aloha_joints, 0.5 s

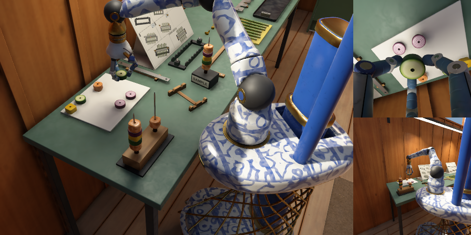R joints -96 -53 -112 87 -51 74 -1, 429 -361 959, 0 -2 -100, 99 -15 0, 38, tips 0 -27 146, 24 14 146, -23 13 146. Torso joints 520. Base. Camera 518 673 1676, -22 -70 -68, -96 27 3
[-1.667, -0.918, -1.951, 1.523, -0.894, 1.297, -0.022, 0.27, 0.000, -0.027, 0.146, 0.024, 0.014, 0.146, -0.023, 0.013, 0.146, 0.520, 0.000, 0.000, 0.000]

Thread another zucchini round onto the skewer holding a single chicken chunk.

[-1.484, -0.665, -1.741, 1.790, -0.696, 1.297, 0.072, 0.16, 0.000, -0.018, 0.142, 0.012, 0.007, 0.142, -0.011, 0.007, 0.141, 0.520, 0.000, 0.000, 0.000]
